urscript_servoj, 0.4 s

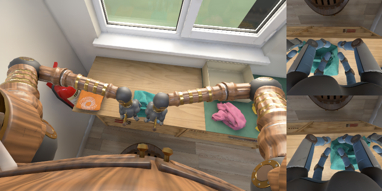R joints 33 66 -124 126 46 -76 60, 389 -14 877, 5 7 -100, 71 70 8, 41, tips 0 -29 179, 30 0 179, 0 31 179, -30 0 179. L joints 52 71 -131 132 45 -72 48, 388 131 879, 4 -7 -100, -70 71 -8, 40, tips 0 29 179, 30 0 179, 0 -30 179, -30 0 179. Torso joints 485. Base. Camera 101 11 1710, 46 7 -88, 15 -99 0
servoj([0.5840, 1.1524, -2.1650, 2.1916, 0.8088, -1.3326, 1.0413]) # right
rq_move(202) # right
set_thumb([0.000, -0.029, 0.179]) # right
set_index([0.030, 0.000, 0.179]) # right
set_middle([0.000, 0.031, 0.179]) # right
set_ring([-0.030, 0.000, 0.179]) # right
servoj([0.9029, 1.2324, -2.2835, 2.2977, 0.7779, -1.2583, 0.8385]) # left
rq_move(203) # left
set_thumb([0.000, 0.029, 0.179]) # left
set_index([0.030, 0.000, 0.179]) # left
set_middle([0.000, -0.030, 0.179]) # left
set_ring([-0.030, 0.000, 0.179]) # left
set_torso([0.485])
set_base([0.000, 0.000, 0.0000])

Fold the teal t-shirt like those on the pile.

servoj([0.5920, 1.1925, -2.1456, 2.2285, 0.8814, -1.3112, 0.9657]) # right
rq_move(203) # right
set_middle([0.000, 0.030, 0.179]) # right
set_ring([-0.031, 0.000, 0.179]) # right
servoj([0.8977, 1.2891, -2.2623, 2.3301, 0.8694, -1.2262, 0.7646]) # left
rq_move(202) # left
set_index([0.031, 0.000, 0.179]) # left
set_middle([0.000, -0.031, 0.179]) # left
set_torso([0.484])
set_base([0.000, 0.000, 0.0002])
